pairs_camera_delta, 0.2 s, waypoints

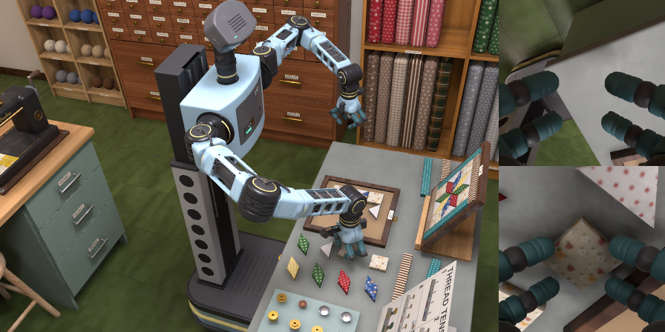R 302 263 1572, 9 76 64, -29 -60 75, 36, tips 19 -26 111, 19 26 111, -19 26 111, -19 -26 111. L 371 -151 1932, 9 76 64, 70 41 -58, 30, tips 19 23 109, 19 -23 109, -19 -23 109, -19 24 110. Base. Camera 1250, -10 -76 -64

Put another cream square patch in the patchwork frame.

R: position x=+1 y=+6 z=+5 rotation rx=+0.0 ry=+0.2 rz=-0.1 grip=+1 thumb thumb_x=+0 thumb_y=+0 thumb_z=-1 index index_x=+0 index_y=+0 index_z=+0 middle middle_x=+0 middle_y=+0 middle_z=+0 ring ring_x=+0 ring_y=+0 ring_z=+0 | L: position x=+0 y=+0 z=+0 rotation rx=+0.1 ry=+0.0 rz=+0.0 grip=+1 thumb thumb_x=+0 thumb_y=+0 thumb_z=+0 index index_x=+0 index_y=+0 index_z=+0 middle middle_x=+0 middle_y=+0 middle_z=+0 ring ring_x=+0 ring_y=+0 ring_z=+0 | base forward=+0 left=+0 turn_left=+0.0
